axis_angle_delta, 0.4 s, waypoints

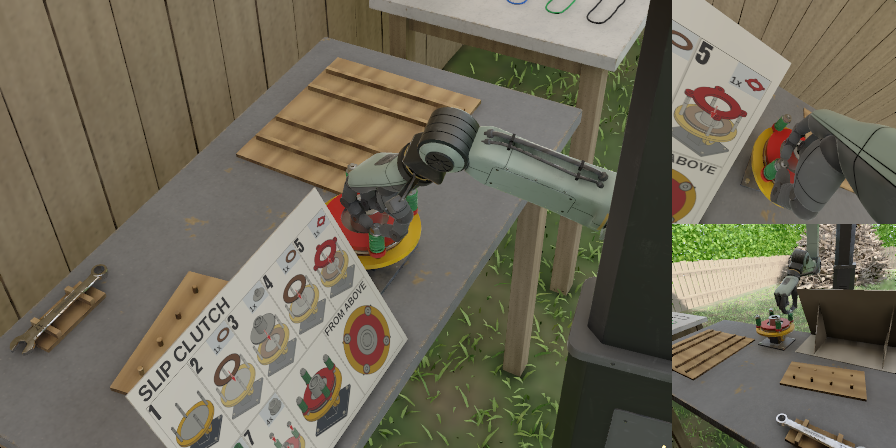R 102 463 142, 0 0 -100, 40 92 0, 7, tips 22 37 129, 27 71 132, 8 54 76, -13 51 67. Base. Camera -866 82 1149, 66 31 -69, 37 -93 -6

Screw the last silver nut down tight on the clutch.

position: -0.2 -0.2 -0.1; rotation: 0.01 0.01 -1.00 29.5; gripper: 0.0; thumb: 0.4 1.6 -0.8; index: 0.1 -1.5 -0.9; middle: 0.0 0.0 0.0; ring: 0.0 0.0 0.0
base: 0.0 0.0 0.0
